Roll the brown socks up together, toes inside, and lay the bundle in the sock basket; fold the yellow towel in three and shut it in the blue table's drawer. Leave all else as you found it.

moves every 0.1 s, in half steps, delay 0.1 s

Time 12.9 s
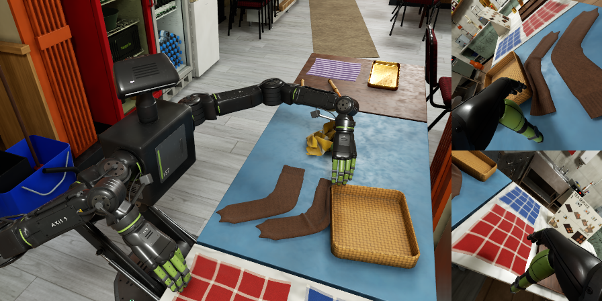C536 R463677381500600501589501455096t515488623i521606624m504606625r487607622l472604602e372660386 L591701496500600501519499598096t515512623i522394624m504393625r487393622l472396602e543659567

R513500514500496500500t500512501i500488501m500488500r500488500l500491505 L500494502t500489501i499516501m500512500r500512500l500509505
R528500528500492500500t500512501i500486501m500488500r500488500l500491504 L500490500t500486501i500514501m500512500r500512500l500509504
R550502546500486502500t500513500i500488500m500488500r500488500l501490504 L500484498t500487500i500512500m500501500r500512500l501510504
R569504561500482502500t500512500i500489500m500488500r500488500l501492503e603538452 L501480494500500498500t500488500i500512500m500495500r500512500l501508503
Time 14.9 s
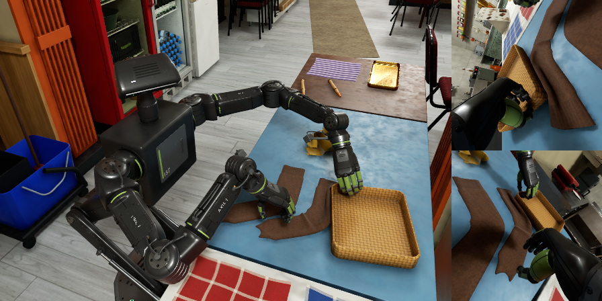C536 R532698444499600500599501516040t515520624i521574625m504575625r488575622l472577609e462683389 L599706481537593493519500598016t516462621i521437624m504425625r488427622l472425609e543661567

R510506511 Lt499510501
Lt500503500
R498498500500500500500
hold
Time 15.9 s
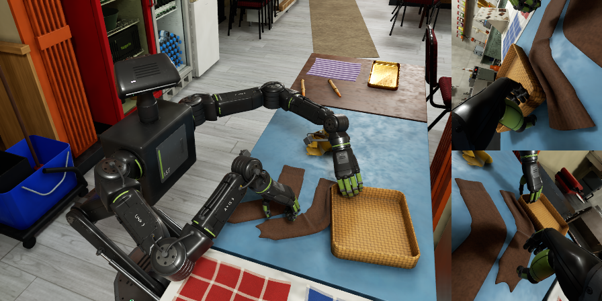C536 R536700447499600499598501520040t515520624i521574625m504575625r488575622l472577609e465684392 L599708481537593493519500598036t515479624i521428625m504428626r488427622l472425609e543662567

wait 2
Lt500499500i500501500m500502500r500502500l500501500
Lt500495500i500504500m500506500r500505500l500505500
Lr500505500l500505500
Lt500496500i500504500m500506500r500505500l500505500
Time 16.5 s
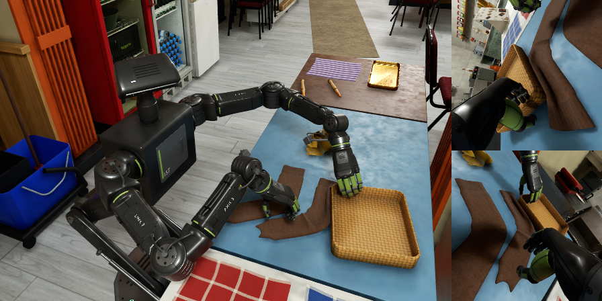C536 R536699447499600499598501520040t515520624i521574625m504575625r488575622l472577609e465684392 L599708481537593493519500598035t515478624i521428625m504429626r488428622l472425609e543662567

Lt500496500i500504500m500506500r500505500l500505500
Lt500496500i500504500m500506500r500505500l500505500
Lt500496500i500505500m500506500r500505500l500505500
Lt500496500i500505500m500506500r500505500l500505500
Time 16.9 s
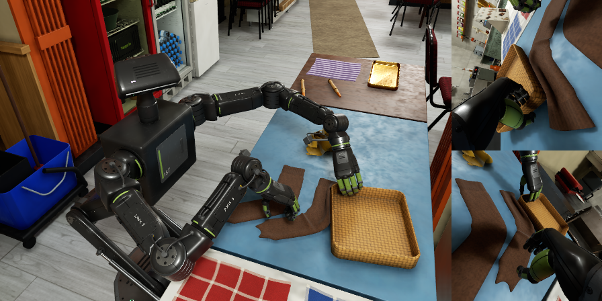C536 R536699447499600499598501520040t515520624i521574625m504575625r488575622l472577609e465683392 L599708481537593493519500598023t515473624i521434625m504437626r488435622l472432609e543662567

Lt500496500i500505500m500506500r500505500l500505500
Lt500496500i500505500m500506499r500505500l500505500
Lt500496500i500505500m500506499r500506500l500505500
Lt500496500i500505500m500501499r500506500l500505500
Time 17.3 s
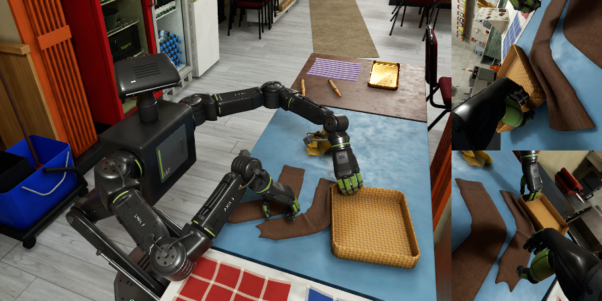C536 R536699447499600499598501520040t515520624i521574625m504575625r488575622l472577609e465684392 L598708481537593493519500598010t515467624i521440625m504444626r488441622l472439609e543662567

Lt500496500i500505500r500506500l501505500
Lt499500500i500505500l501505500
Lt500498499i500501499m500501500r500502499l500505500
Lt501489496i500504498m500503499r500503498
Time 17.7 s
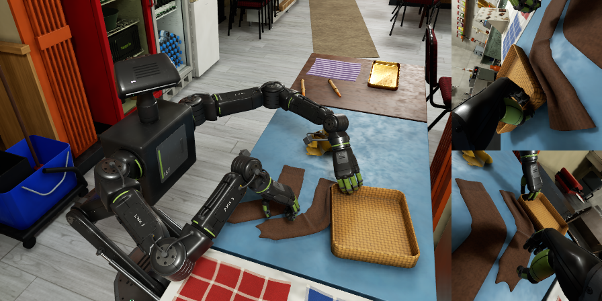C536 R536699447499600499598501520040t515520624i521574625m504575625r488575622l472577609e465684392 L598708481537593493519500598005t515465625i521446626m504445625r487447623l472445609e543662567

Lt502480493i499507496m500505498r501504498
Lt502477491i499510495m500506497
Li499510496
hold
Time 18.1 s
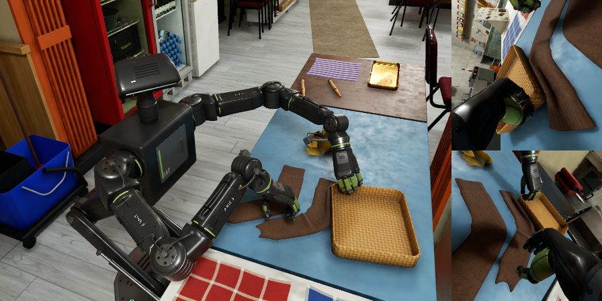C536 R536699447499600499598501520040t515520624i521574625m504575625r488575622l472577609e465684392 L599708481537593493519499598002t515463624i521447625m504447625r487447622l472449609e543662567

hold
hold
L503498497500502500500
L510498494e501498486
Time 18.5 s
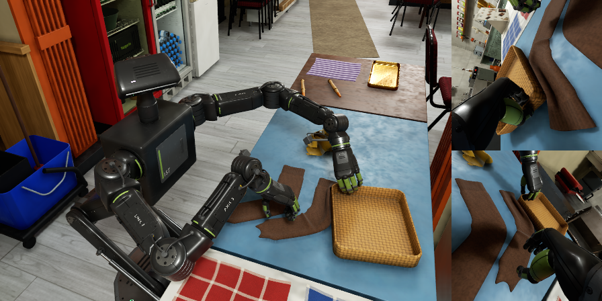C536 R536699447499600499598501520040t515520624i521574625m504575625r488575622l472577609e465684392 L598708481537593493519499598001t515463624i520447625m503447625r488447622l472449609e543662567

L517496490498506500500e504500476
L526496486498508500500
L531496483500510500500
L533496482500510500500
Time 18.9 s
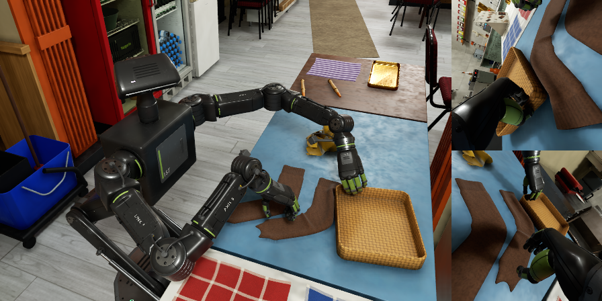C536 R536700447499600499598501520040t515520624i521574625m504575625r488575622l472577609e465684392 L603708479536593491524500597001t515463624i520447625m503447625r488447622l472449609e544663562

L532496481500510498500
L532496481500510498500
L531496483500510500500
L529496485500508500500
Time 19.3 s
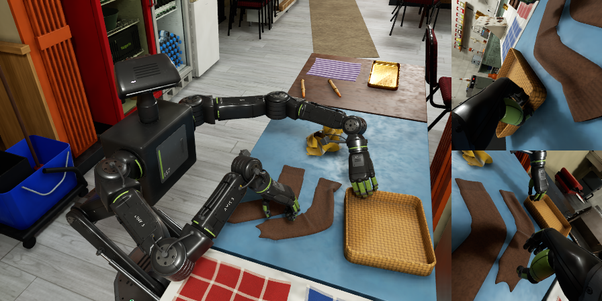C536 R536699447499600499598501520040t515520624i521574625m504575625r488575622l472577609e465684392 L610708475535593488531500595001t515463624i520447625m503447625r488448622l472449609e545665548

L521494489499506498500
L510496494499504498500
Lt501480492i500511495e484496440
Le488496464
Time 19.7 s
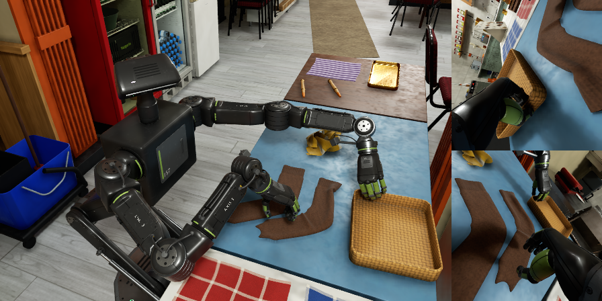C536 R536699447499600499598501520040t515520624i521574625m504575625r488575622l472577609e465684392 L615708472535593486537501593001t516463624i520447625m503447625r488448622l472449609e543665531

Le492498475
Le493498478
L496496501e493498478
Le493498478
Le493498478
Le493498478
L494498500
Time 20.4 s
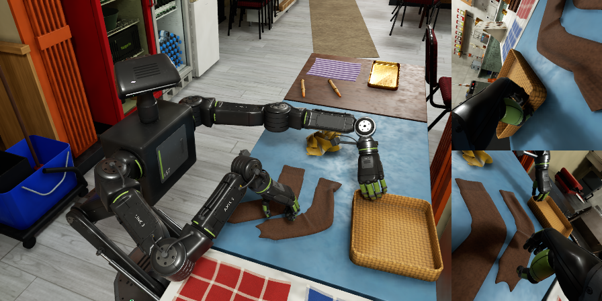C536 R536699447499600499598501520040t515520624i521574625m504575625r488575622l472577609e465684392 L616708472535593486537500593001t516463624i522447625m503447625r488448622l472449609e542665529

L493498502500502500500
L493498502500504500500
L494496500500504500500e489498462
L492496500e489496462
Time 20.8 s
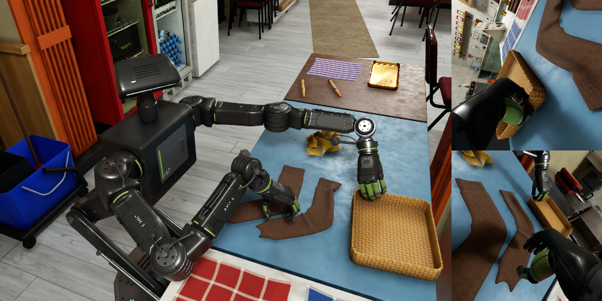C536 R536699447499600499598501520040t515520624i521574625m504575625r488575622l472577609e465684392 L615708472535593485538500593001t516463624i522447625m503447624r488448622l472449609e542665529

hold
hold
hold
Lt499481493i498512495
hold
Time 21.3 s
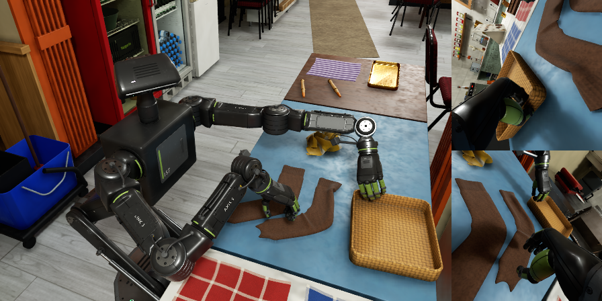C536 R536699447499600499598501520040t515520624i521574625m504575625r488575622l472577609e465683392 L615708472534593485539500592001t516463624i522447625m503447624r488448622l472449609e541665524

L495496503
hold
L493496502
hold
hold
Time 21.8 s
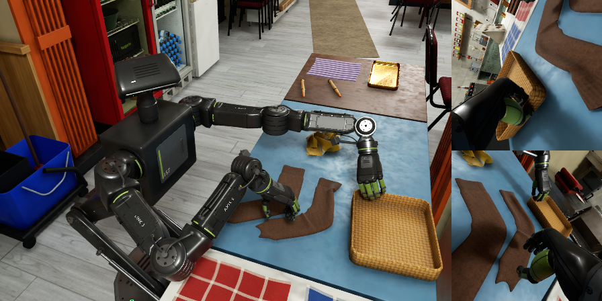C536 R536699447499600499598501520040t515520624i521574625m504575625r488575622l472577609e465683392 L615708472534593485539500592001t516462624i521446625m503447624r488448622l472449609e540664522

hold
L496496501500502500500t500490497i500506498m501503499r500501499e510504525
Lt500501500i500501500m500501500r500501500e515504539
L495496503500502498500t500502500i500498500m500498500r500498500l500498500
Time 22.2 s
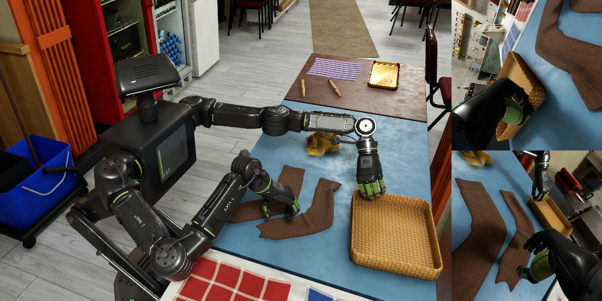C536 R536699447499600500598501520040t515520624i521574625m504575625r488575622l472577609e465684392 L615708472534593485539500592001t516463624i521446625m504447625r488448622l472449609e541664523

L493496502500504498500t500504500i500496500m499496500r500495500l500495500
Lt499509500i500488500m500487500r500488500l500484500
L491496502500502500500t499515500i500483500m500483500r500484500l500480500
L491490502500504500500t499511500r500488500e498498493
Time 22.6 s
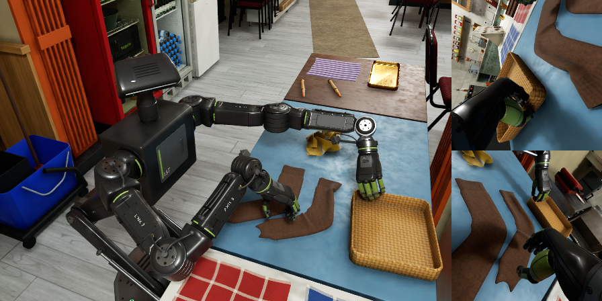C536 R536699447499600499598501520040t515520624i521574625m504575625r488575622l472577609e465683392 L614708472535593485541500591011t516468624i521441625m503442625r488443622l472443609e542664527

L491482504498504500500i500493500m501492500r500490500l501490500
L488470505r500494500e509490531
L485462511500500500500e516486560
L477464517503498505500e512486561
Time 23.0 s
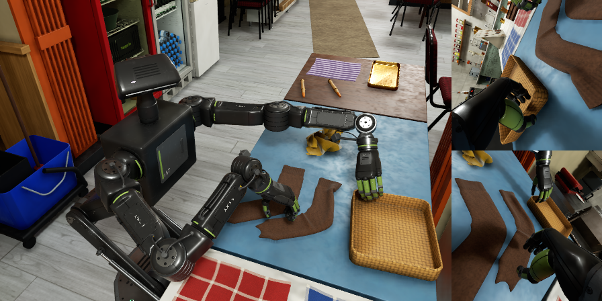C536 R536700447499600500598501520040t515520624i521574625m504575625r488575622l472577609e465684392 L614704472534592483543500590036t515478624i521428625m504428625r488429622l472426609e542663530

L475458518502494507500
L466472527505486514500
L460484535507480520500
L452490542510476525500
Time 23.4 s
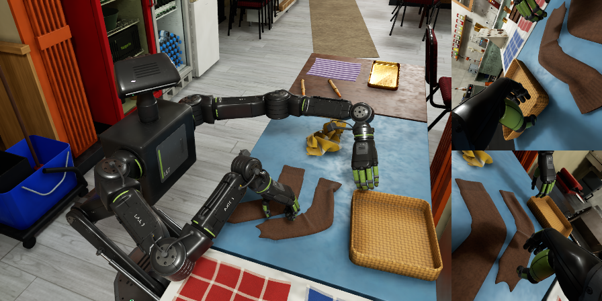C536 R536699447499600499598501520040t515520624i521574625m504575625r488575622l472577609e465683392 L608697477529595487539500592036t515479624i521428625m504428625r488427622l473425609e545660544

L443498546510476527500
L436508550510480527500
L434514549510484527500e489500569
L445514538507488522500e492500549
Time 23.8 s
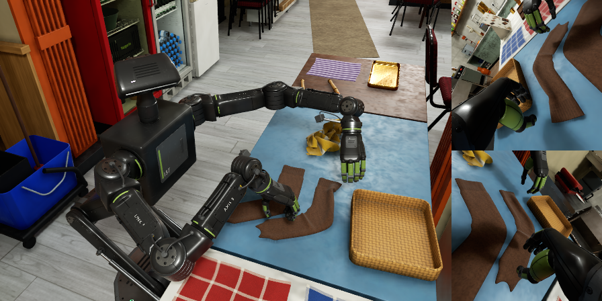C536 R536699447499600500598501520040t515520624i521574625m504575625r488575622l472577609e465683392 L598697486515599497524500597036t515479624i521428625m504428625r488427622l473425609e544659560

L461508523505492514500e494504532
L481504512502496507500e496502516
hold
hold
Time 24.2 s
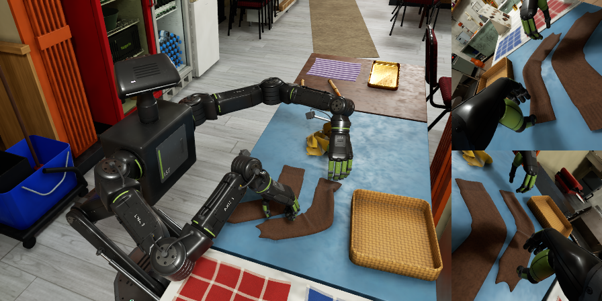C536 R536699447499600499598501520040t515520624i521574625m504575625r488575622l472577609e465684392 L587699493501600502516498599036t515479624i521428625m504428625r488427622l473425609e542659569

L497496497
R496500501 L496500499
R491516504500494500500 L492516498
R484536506502490500500 L489536495498496500500
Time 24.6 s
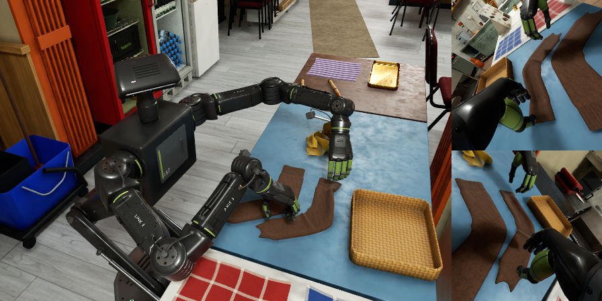C536 R536699447499600499598501520040t515520624i521574625m504575625r488575622l472577609e465684392 L587700493501600502516498599036t515479624i521428625m504428625r488427622l473425609e542659569

R483546508502490500500 L489548495
R486546507500492498500 L490546498500496502500
R491534504 L494534499
R496520501 L496518499
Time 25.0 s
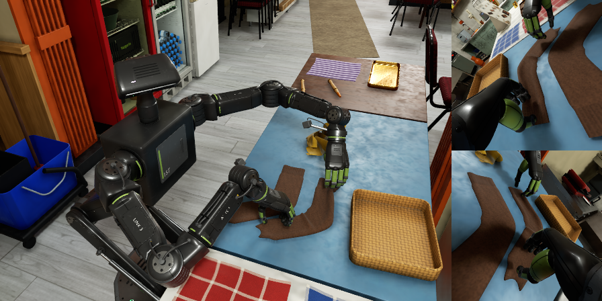C536 R533707449499600500597501526040t515520624i521574625m504575625r488575622l472577609e462690391 L586708493500600501514499599036t515479624i521428625m504428625r488427622l473425609e542664571

R498506500 L499506498
L498500500
hold
R498498500
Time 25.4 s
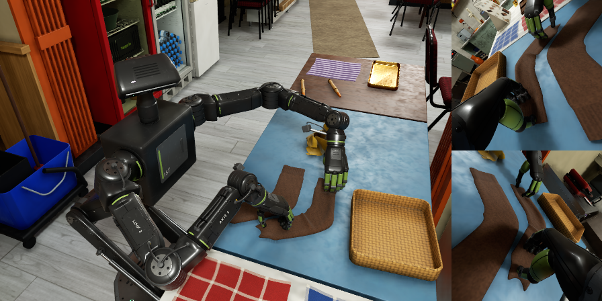C536 R533711449500600500596500527040t515520624i521574625m504575625r488575622l472577609e461691391 L585712492500600501514499599036t515479624i521428625m504428625r488427622l473425609e542665571

hold
hold
L499498498
hold
L499498498
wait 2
L498500500
R498500500 L498502500
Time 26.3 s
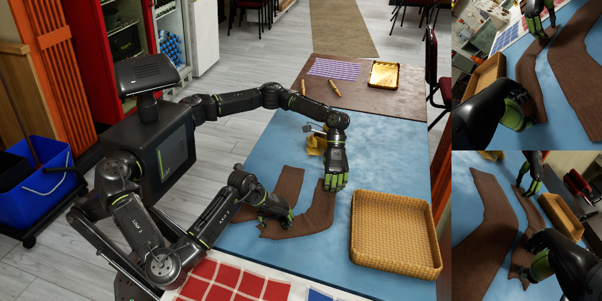C536 R533711449500600500596500527040t515520624i521574625m504575625r488575622l472577609e461691391 L586712492500600501514499599036t515479624i521428625m504428625r488427622l473425609e542665571

R498504500 L498504500
R498506500 L498504500m500500501
R498506500 L498506500
Li500499500
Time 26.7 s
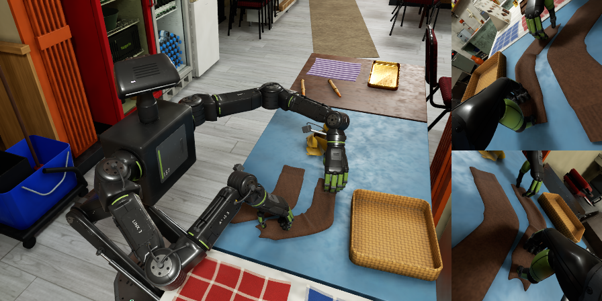C536 R533712449500600500596500527040t515520624i521574625m504575625r488575622l472577609e460692391 L585712492500600501514499599035t515479624i521429625m504428625r488427622l473425609e542665571

Lm499499501
Li500498501m499498501
Lt501500500
L500506502
R498504500 L500506502498500500500i500497500
R498506500 Lm500498501
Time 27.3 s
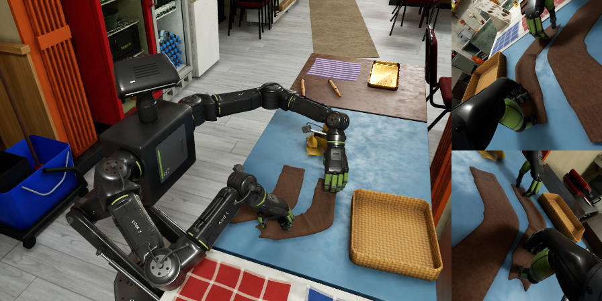C536 R533712449500600500596500527040t515520624i521574625m504575625r488575622l472577609e460692391 L586712492500600500514500599035t515479624i521429626m504429625r488427622l473425609e542666571

hold
L498506500500500500500i499498500m500498500
Ri500501501
Lt500499500
Rm500500501 Lm500498501
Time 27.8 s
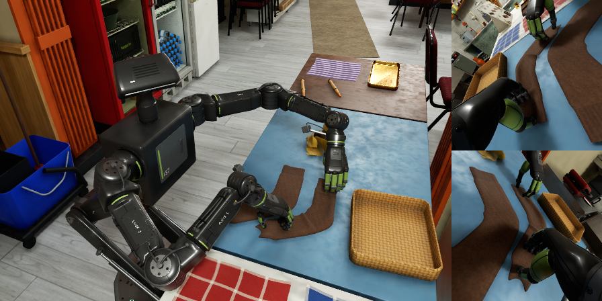C536 R533712449500600500596499527040t515519624i521574626m504574625r488575622l472577609e460692391 L586712492500600498514502599037t515479624i520427625m504427625r488427622l473425609e542666572

Rt500500501
Ri500502500 Li501499501
Lm501498501
R496506499500500500500 Li501500501
R496506499500500498500
Rt500499499 Lt500500501
L498506501m500499501
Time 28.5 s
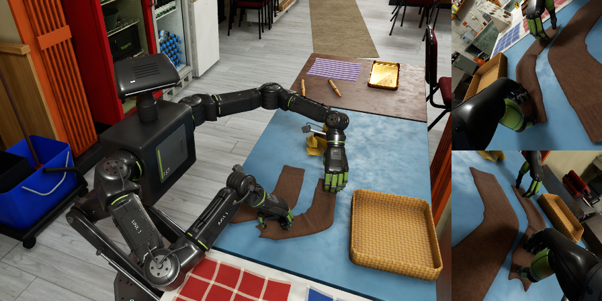C536 R533712449502600500596498527040t515520625i521574626m504574626r488575622l472577609e460692390 L586712492500600498513502599036t515478624i521427626m505427626r488427622l473425609e542666572

Li500499499m500499500
Li500500499
Rm500501500 Lm499500500
R498506500t500504501i500495500m500495500r500495500l500496500 L498506500t500493500i500505500m499505500r500505500l500504500
R500506500 Li500504500
R502506500i500494500m500495500r500495500l500496500 L497506497i500504500m500506500r500505500l500504500
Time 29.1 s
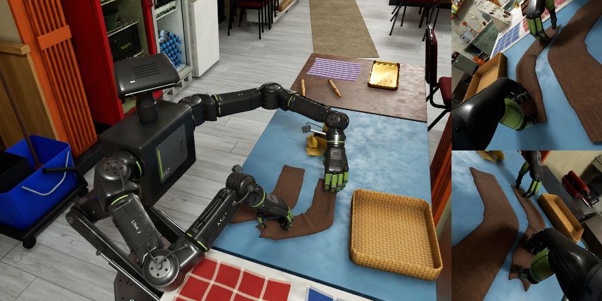C536 R533712449502600500596498527040t515519624i521574626m504574625r488575622l472577609e460692390 L586712492500600499513501599036t515478625i521427625m504427626r488427622l473425609e542666572

R504508501t500506500i500494500m500494500r500495500l500495500 L497506495t500492499i500505500m500506500r500505500l500505500
R504508501t500507500i500494500m500495500r500495500 L498506493m500506500r500505500l500505500
R504506501i500494500m500495500r500495500l500495500 L498504493t501494499i500505500m500506500r500505500l500505500
R506506501t500508500i500494500m500494500r500495500l500495500 L499504496t501495500i500505500m500506500r500505500l500505500
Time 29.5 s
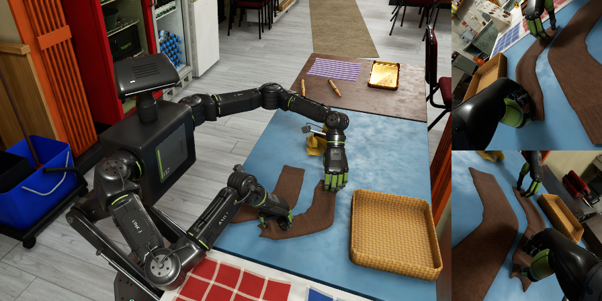C536 R534712449501600500596499527029t515522625i521566626m504566626r488567622l472570609e461692391 L585712491500600499514501599020t514470625i521434625m504435626r488435622l472432609e542666571

R506506501t501508499i500494500m500495500r500495500l500494500 L499506496i500504500m500505500r500505500l500506500
R504506501t501508499i500494500m500495500r500495500l500494500 Lt500496500i500505500m500505500r500505500l500506500
R504506501t501508500i500494500m500494500r500494500l500494500 L497506497t500495500i500505500m500505500r500505500l500506500
R504506501t500505500i500493500m500495500r500494500l500494500 L497506495t500495500i500505500m500505500r500505500l500506500
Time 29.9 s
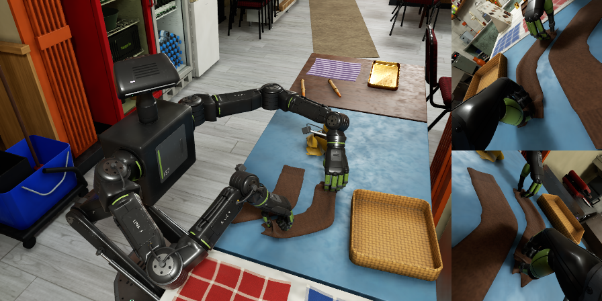C536 R535712450501600500596499527015t515530625i521559626m504560625r488561622l472563610e461692392 L585712490500600498514501599010t515466625i521440625m504442625r488441622l472439609e542666570

R504506501t500505500i500493500m500495500r500494500l501494500 L497506495t500495500i500505500m500505500r500505500l500506500
R504506501t500507499i500493499m500494500r500494500l501494500 L499506496t501494500i500505500m500505500r500505500l500506500
R504506501i500493498r500494500l500494500 L499506496t501492500i500505500m500506500r500505500l500506500
R504506501t500506500m500494500r500494500l500494500 L497506497t501496499i500506499m500506499r500505500
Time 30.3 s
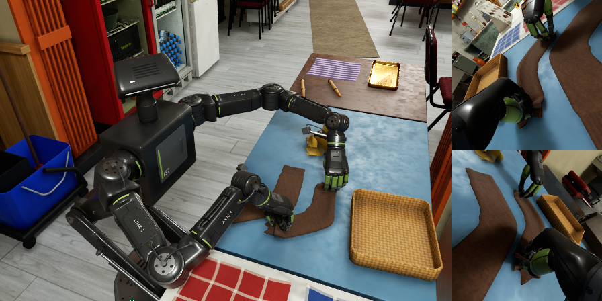C536 R536712450501600501596498527003t515535625i521551626m504554626r488554622l472556610e462692392 L585712489500600498514501599002t514463625i521445626m504447626r488447622l472446610e543666570

Rt500502500m500494500r500495500l500495500 Lt501497498i500507498r500504500
Rt502519493i499490496m500495497 L498508500t501486496i499506498m501504498
Rt504537483i498481491m501491494 Lt504469488i498513495m501508496
Rt507547472i496475486m501488492 Lt506454477i497520490m502512494
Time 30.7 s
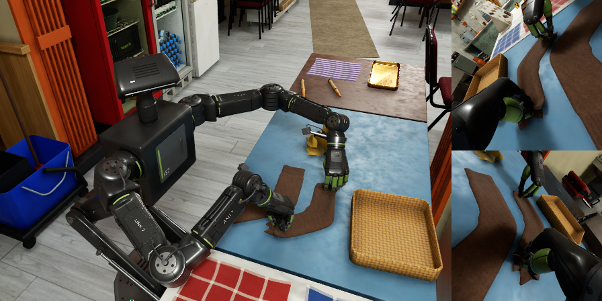C536 R537712450502600500596498527000t515535626i521549625m504549626r487548622l472549610e463692393 L585712489500600498513501599000t514464626i522449626m503450626r488452622l472450610e543666569

Rt507545473 Lt507451471i498524487m502514492l501501500
Li498525487
Lt508452472
Rt507543474
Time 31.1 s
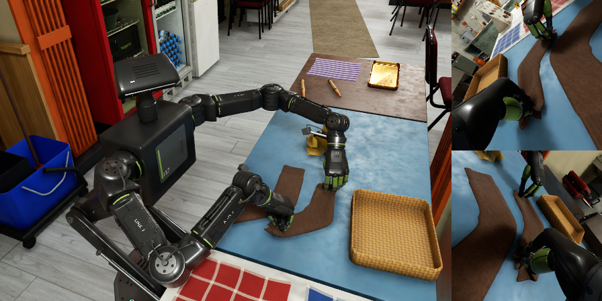C536 R537712450502600500596498527000t515539624i522549625m506550625r488547622l472549610e463692393 L585712489500600498514501599000t514460625i521447626m502450626r488453622l472451610e543666569

R498500500 L498502500
R498494500 L498496500
R498482501 L498484500
R495466503 L496468501
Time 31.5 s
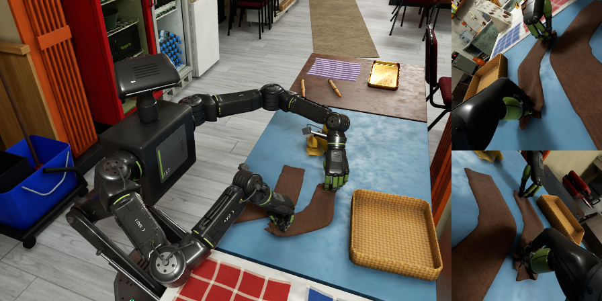C536 R537712450501600500596499527000t514542623i522548625m506551626r488547622l472549610e463692393 L585712489500600499514501599000t514459625i521446626m502450626r488453622l473451610e543666569

R490456508m499485492 L490456508
R482454516 L481454518
R478462521 L480460522
R481474520 L481472520
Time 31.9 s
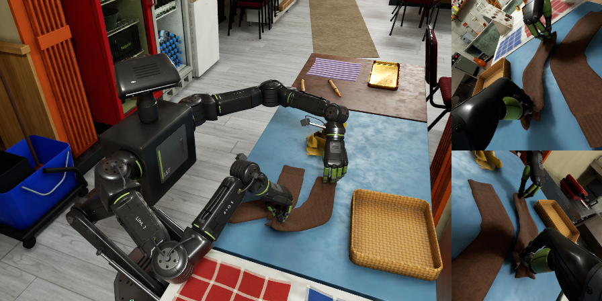C536 R535703452501600500596499527000t513543623i522548625m505551626r488547622l472549610e465688393 L583703491500600499514501599000t514459625i521446626m502450626r488453622l473451610e542663572

R486484513 L487484511
hold
hold
hold
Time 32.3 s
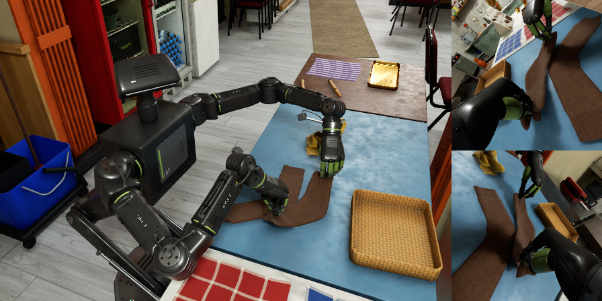C536 R533701455501600500596499527000t513543623i522548625m505551626r488547622l472549610e466686393 L581701493500600499514501599000t514459625i521446626m502450626r488453622l473451610e541662575

hold
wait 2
R487498503 L484496506
R471496507500498502500 L466496512502498500500e489492528
R451496514 L445494523e480492548
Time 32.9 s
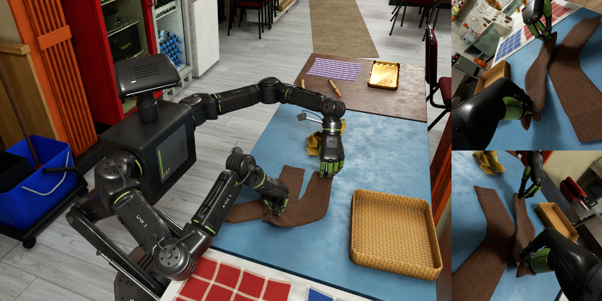C536 R532701455501600500596499527000t513543623i522548625m505551626r488547622l472549610e466686393 L580701494500600499514501599000t514459625i521446626m502450626r488453622l473451610e540662576

R435500521500496502500 L426498533502498499500e475498558
R431514530 L424512541502498499500e470504563
R440526534501498502500 L432526543502498500500
R452534535 L449532539
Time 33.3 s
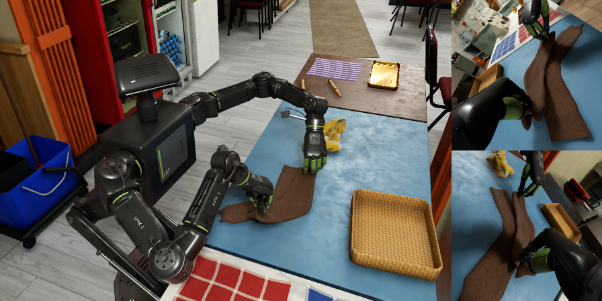C536 R520702459500600500596500529000t513543623i522548625m505551626r488547622l472549610e464687392 L566702500501600501512499599000t514459625i521446626m502450626r488453622l473451610e535661589

R465534532500498502500 L463532532
R475526525 L476526523
R484514515 L486514515
R492506506 L492504506
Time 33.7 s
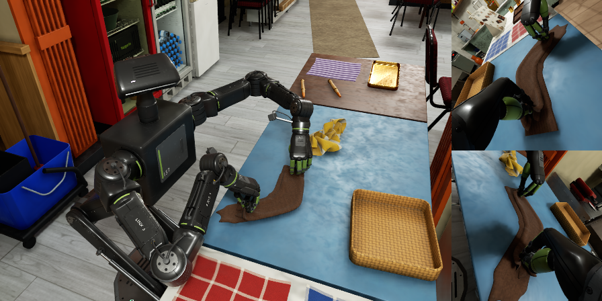C536 R512708466499600500595501530000t513543623i522548625m505551626r488547622l472549610e464692393 L558708507500600501511499599000t514459625i521446626m502450626r488453622l473451610e529664597

hold
R498498500
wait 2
Rt508539477i496476487m500485492 Lt508454473l500499500
Rt506527486i497486493m499493495r499506500l499505500 Lt505467483i499517492m503506495r499494501l499495500
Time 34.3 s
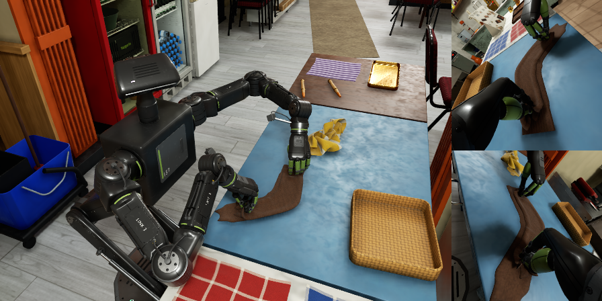C536 R511710467499600500595501530000t513543623i522548625m505551626r488547622l472549610e464692394 L557710509500600501511499599000t514459625i521446626m502450626r488453622l473451610e528665598

Rt503500498i499506499m499509499r500513501l499513501 Lt502495496i500497498m501491499r499485501l497484501
Rt502482501i500519501m500518499r499522500l499525500 Lt501517499i499484499m501483499r499478500l499480500
Rt503477502i498522500r500516500l500519500 Lt500522499i496480500m501486499r500484500l500482500
Rt502477502i498519500m501514500r501508499l502508499 Lt500524500i497483500m501485500r501491499l501491499
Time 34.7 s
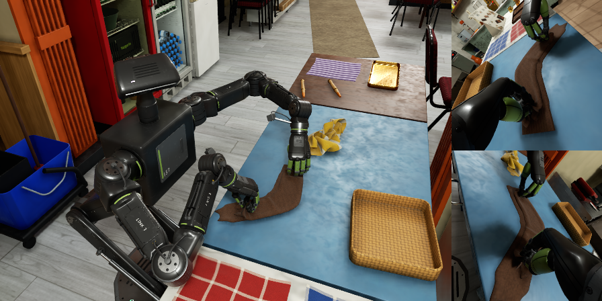C536 R511710467499600500595501530000t512544622i522553625m503556626r487556622l471557610e464692394 L557710509500600501511499599000t515457624i525445625m503444625r487443623l471442610e528665598

Rt500490500i499508499m500506500r501506499l501504499 Lt500510500i498493500m501493500r501495499l501494499
Rt500498500i500501500m500502500l501502499 Lt500502500i499499500
Lt500498501i500502500
R498496500 L498496500
